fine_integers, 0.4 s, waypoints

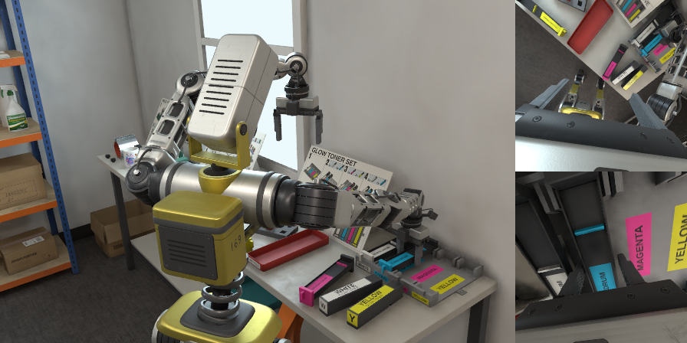R 584 -347 32, 0 0 -100, -50 -87 0, 59. L 399 -51 471, 0 0 -100, 0 -100 0, 110. Base. Camera -873 -555 901, 83 42 -36, 43 -90 -6
58444,-34748,3191,30348,-8043,-62,5873,39935,-5102,47105,31414,-2,-5,11000,0,0,0

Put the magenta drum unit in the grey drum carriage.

58308,-34563,10069,30349,-8038,-68,5873,39940,-5114,47107,31415,-4,-1,11000,-4,0,-3
